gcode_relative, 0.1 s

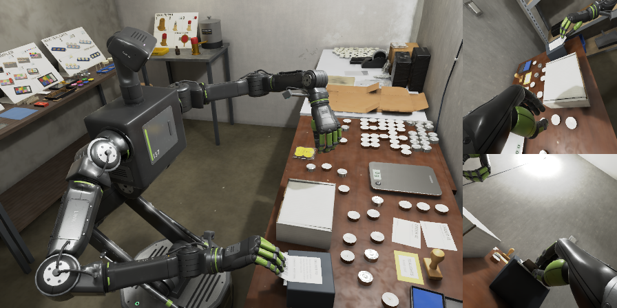R 568 -233 91, 84 22 -50, 44 26 86, 0, tips 15 40 125, 21 54 126, 4 52 126, -13 51 121, -28 53 109. L 580 197 173, -1 1 -100, -56 83 1, 14, tips 15 -32 124, 21 -61 125, 4 -61 125, -13 -62 122, -28 -64 109. Base. Camera 724 -755 761, -38 76 -54, 91 40 -8

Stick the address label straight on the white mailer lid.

T1 G91 G1 X-0.2 Y0.0 Z9.0
T1 M100 (thumb) 0.5 4.7 -1.7
T1 M100 (index) -0.4 -2.4 -0.8
T1 M100 (middle) 0.0 -1.0 -0.4
T2 G91 G1 X0.0 Y0.0 Z0.0 A0.0 B0.0 C0.0 S14.4
